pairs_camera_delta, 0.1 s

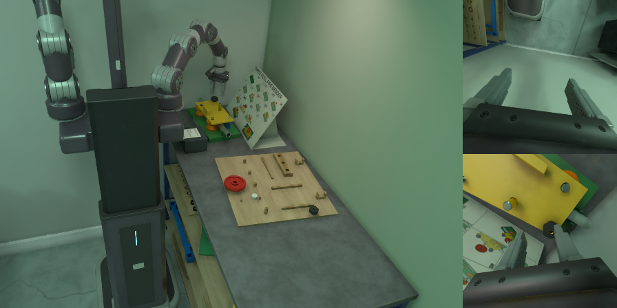R -73 -325 2057, -8 82 57, -91 -30 30, 49. L -732 -376 1665, -8 81 58, -94 13 -31, 94. Base. Camera 1082, 8 -81 -58

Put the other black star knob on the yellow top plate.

R: position x=+28 y=+20 z=-42 rotation rx=-0.7 ry=+6.5 rz=+4.6 | L: position x=+1 y=+0 z=-1 rotation rx=+0.1 ry=+0.0 rz=+0.0 | base forward=+0 left=+0 turn_left=+0.0
